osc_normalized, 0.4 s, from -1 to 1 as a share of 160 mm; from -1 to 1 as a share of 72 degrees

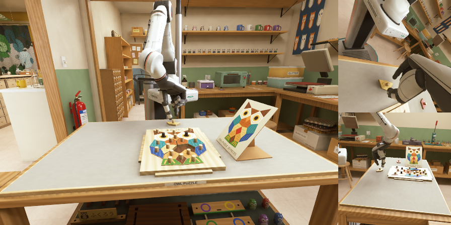R 440 -182 890, 15 10 -98, -51 86 1, 20, tips 21 38 177, 22 96 178, 9 62 105, -14 57 94, -31 55 84. Base. Camera 1107 -564 1119, -85 45 -27, 48 88 -1

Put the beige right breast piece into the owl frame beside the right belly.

[-0.017, 0.008, -0.131, -0.001, 0.006, 0.007, 0.85, 0.001, 0.027, 0.000, 0.002, -0.050, 0.001, 0.000, 0.000, 0.000, 0.000, 0.000, 0.000, 0.000, 0.000, 0.000, 0.000, 0.000, 0.000]
